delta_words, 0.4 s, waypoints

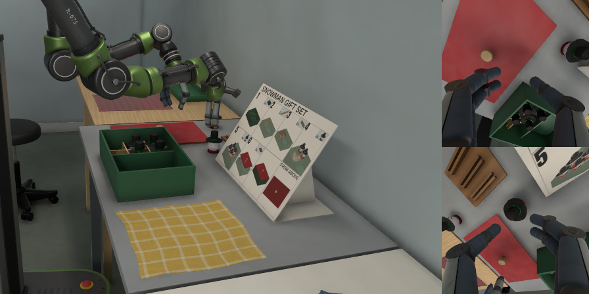R 18 508 1531, 4 97 23, -18 23 -96, 45, tips 0 -32 145, 12 31 147, -12 30 146. L -127 490 1618, 2 100 -3, 78 -3 -62, 45, tips 0 31 145, 12 -30 146, -12 -30 147. Base. Camera 636, 3 37 93, 100 -8 0

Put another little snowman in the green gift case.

R right 4 down 2 away 20 tipaway 1 ccw 1 open 1t500500500i500500500m500500500 L right 21 up 6 away 61 tipaway 1 ccw 8 tipleft 2 open 1t500501500i500500500m500500500 B500500500
